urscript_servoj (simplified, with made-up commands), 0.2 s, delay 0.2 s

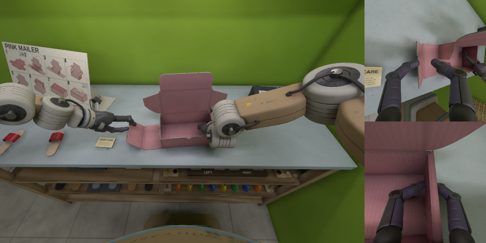R joints 88 7 -118 96 -62 -53 -94, 502 -116 17, 72 -2 -69, 2 -100 5, 3, tips 0 -7 142, 0 13 145. L joints 99 55 -120 114 -26 -7 -116, 450 208 76, 41 -51 -76, 7 -81 59, 24, tips 0 20 146, 0 -20 145. Torso joints 483. Base. Head 0 50. Camera 97 3 528, 64 0 -77, 0 -100 0
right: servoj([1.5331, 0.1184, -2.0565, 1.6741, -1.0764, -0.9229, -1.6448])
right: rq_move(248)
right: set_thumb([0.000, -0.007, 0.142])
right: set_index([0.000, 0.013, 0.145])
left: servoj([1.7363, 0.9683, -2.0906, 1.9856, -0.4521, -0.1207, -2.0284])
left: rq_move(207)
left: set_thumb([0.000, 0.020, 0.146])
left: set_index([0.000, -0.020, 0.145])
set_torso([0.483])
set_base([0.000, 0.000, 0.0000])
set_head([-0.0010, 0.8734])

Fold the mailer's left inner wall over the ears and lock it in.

right: servoj([1.5118, 0.1077, -2.0825, 1.6684, -1.0320, -0.9615, -1.6559])
right: rq_move(255)
right: set_thumb([0.000, 0.002, 0.138])
right: set_index([0.000, -0.013, 0.132])
left: servoj([1.7381, 0.8726, -2.0670, 2.0383, -0.4648, -0.2523, -1.9289])
left: rq_move(240)
left: set_thumb([0.000, 0.021, 0.147])
left: set_index([0.000, -0.005, 0.142])
